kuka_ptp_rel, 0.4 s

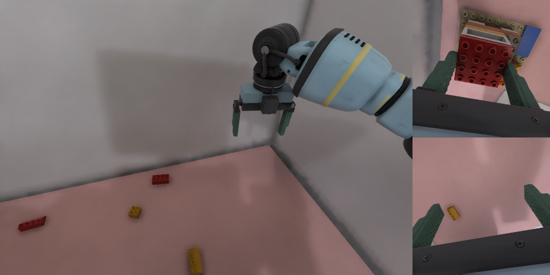R joints 113 23 -78 72 -93 102 -132, 588 -154 315, 0 0 -100, 0 -100 0, 110. L joints 97 82 -97 54 102 -72 -16, 357 751 125, 0 0 -100, 26 -97 0, 63. Torso joints 450. Base. Camera 173 -3 635, 77 -3 -63, -3 -100 0

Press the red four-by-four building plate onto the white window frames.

R: PTP_REL {A1 0.12, A2 -0.44, A3 -0.07, A4 -0.51, A5 -0.05, A6 0.07, A7 -0.07}
L: PTP_REL {A1 -2.40, A2 -1.72, A3 -0.41, A4 -2.42, A5 2.09, A6 2.03, A7 -1.26}
L: GRIP(53.0)
